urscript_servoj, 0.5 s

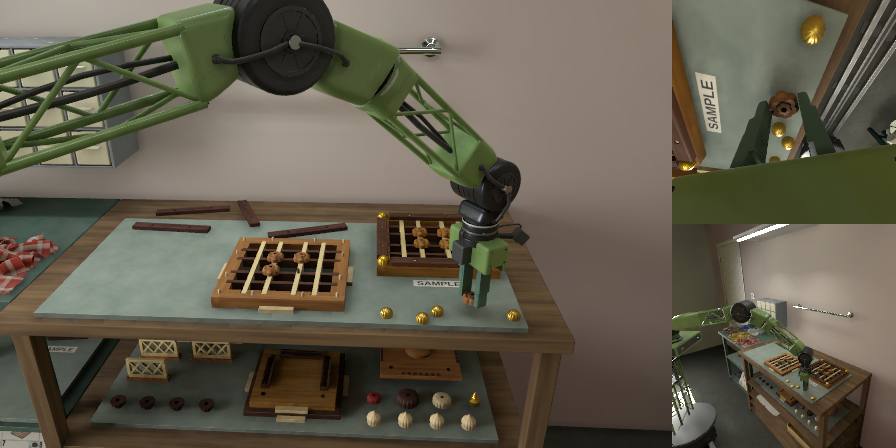R joints 14 74 56 0 50 6, 1088 -261 41, 1 0 -100, -35 -94 0, 35. Torso joints 816. Base. Camera 274 -727 625, 63 65 -42, 71 -70 -1
servoj([0.2490, 1.2909, 0.9746, 0.0027, 0.8696, 0.1076])
rq_move(170)
set_torso([0.816])
set_base([0.000, 0.000, 0.0000])

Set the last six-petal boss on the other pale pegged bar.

servoj([0.1639, 1.1666, 1.2519, 0.0034, 0.7236, 0.1837])
rq_move(252)
